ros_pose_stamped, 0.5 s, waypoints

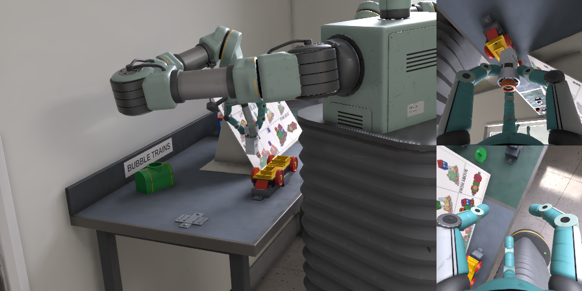R 458 -300 199, 45 -9 -89, -84 -37 -40, 74, tips 0 -45 147, 39 22 147, -39 22 146. L 367 138 170, 5 -30 -95, 84 53 -12, 30, tips 0 23 146, 21 -12 145, -19 -11 145. Base. Camera -795 970 566, 81 -51 -29, -55 -83 -7
right_pose: {position: {x: 0.4583, y: -0.3000, z: 0.1995}, orientation: {x: -0.797, y: 0.555, z: -0.217, w: 0.098}}
right_gripper: {position: 0.0737}
right_thumb: {thumb_x: 0.0000, thumb_y: -0.0451, thumb_z: 0.1466}
right_index: {index_x: 0.0385, index_y: 0.0224, index_z: 0.1467}
right_middle: {middle_x: -0.0389, middle_y: 0.0224, middle_z: 0.1463}
left_pose: {position: {x: 0.3671, y: 0.1376, z: 0.1704}, orientation: {x: 0.470, y: 0.869, z: -0.120, w: 0.093}}
left_gripper: {position: 0.0303}
left_thumb: {thumb_x: 0.0000, thumb_y: 0.0229, thumb_z: 0.1455}
left_index: {index_x: 0.0209, index_y: -0.0121, index_z: 0.1453}
left_middle: {middle_x: -0.0195, middle_y: -0.0111, middle_z: 0.1448}
base: {forward: 0.0000, left: 0.0000, turn_left: 0.000}

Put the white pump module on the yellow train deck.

right_pose: {position: {x: 0.4583, y: -0.2999, z: 0.1995}, orientation: {x: -0.799, y: 0.554, z: -0.215, w: 0.098}}
right_gripper: {position: 0.0740}
right_thumb: {thumb_x: 0.0000, thumb_y: -0.0452, thumb_z: 0.1465}
right_index: {index_x: 0.0387, index_y: 0.0226, index_z: 0.1466}
right_middle: {middle_x: -0.0391, middle_y: 0.0227, middle_z: 0.1462}
left_pose: {position: {x: 0.3515, y: 0.1003, z: 0.1630}, orientation: {x: 0.491, y: 0.850, z: -0.164, w: 0.097}}
left_gripper: {position: 0.0154}
left_thumb: {thumb_x: 0.0000, thumb_y: 0.0037, thumb_z: 0.1367}
left_index: {index_x: -0.0025, index_y: 0.0034, index_z: 0.1313}
left_middle: {middle_x: 0.0030, middle_y: 0.0019, middle_z: 0.1319}
base: {forward: -0.0006, left: 0.0001, turn_left: 0.000}
